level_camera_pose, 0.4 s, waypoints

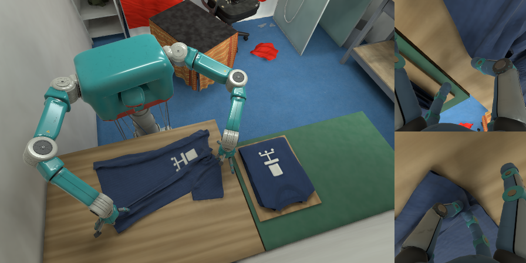R -390 1091 167, -10 99 -9, -53 2 85, 0, tips 0 -3 123, 75 0 122, 0 10 123, -76 0 121. L 149 1093 478, 0 100 0, -94 0 -35, 45, tips 0 30 123, 96 0 108, 0 -29 123, -94 0 111. Base. Camera 1132, 0 86 50, 100 0 0
R403773292490599491447502585000t500500500i500500500m500500500r500500500 L537773370500600500406500465045t500500500i500500500m500500500r500500500 B500500500

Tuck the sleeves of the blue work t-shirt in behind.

Rt500531471m500458456 L525771359500600500410500456046m500499500r497500497
